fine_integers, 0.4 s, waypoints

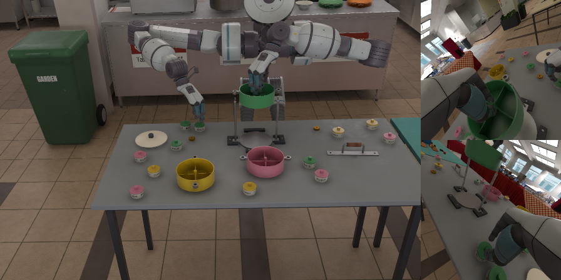R 544 -346 70, 1 10 -100, 87 50 5, 11, tips 21 36 153, 23 80 155, 8 54 93. L 654 -80 256, 4 -2 -100, -83 56 -5, 0, tips 21 -45 153, 24 -72 154, 9 -56 78. Camera 2251 -185 1001, -85 -6 -53, -4 100 -4
54365,-34618,6976,-15470,-26794,-1379,1120,2124,3560,15322,2339,7999,15491,847,5441,9268,65449,-7986,25614,-14589,27490,-644,0,2134,-4474,15286,2419,-7210,15407,880,-5633,7824

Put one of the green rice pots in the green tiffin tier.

54382,-34640,6986,-15476,-26797,-1377,1092,2129,3556,15336,2331,8010,15469,844,5439,9317,65139,-8095,24234,-14681,27436,-649,0,2237,-5376,15024,2528,-6335,15123,879,-5634,7811
